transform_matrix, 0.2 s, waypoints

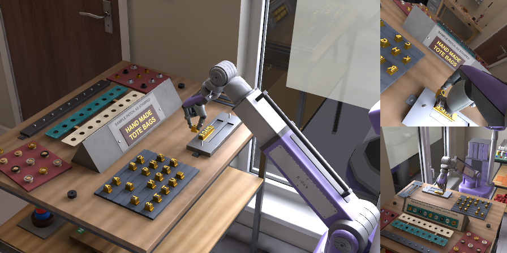R 623 -35 79, -12 1 -99, 99 0 -12, 0, tips 15 36 121, 16 64 122, 7 32 70, -8 29 64, -17 31 57. Base. Camera -86 1203 1021, 42 -72 -55, -86 -51 1
matrix: 0.003 0.992 -0.125 0.623 1.000 -0.001 0.011 -0.035 0.011 -0.125 -0.992 0.079; gripper: 0.000; thumb: 0.015 0.036 0.121; index: 0.016 0.064 0.122; middle: 0.007 0.032 0.070; ring: -0.008 0.029 0.064; little: -0.017 0.031 0.057
base: 0.000 0.000 0.000

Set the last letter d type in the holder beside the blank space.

matrix: 0.003 0.991 -0.135 0.618 1.000 -0.003 0.002 -0.088 0.001 -0.135 -0.991 0.079; thumb: 0.017 0.049 0.117; index: 0.017 0.051 0.119; ring: -0.008 0.029 0.063
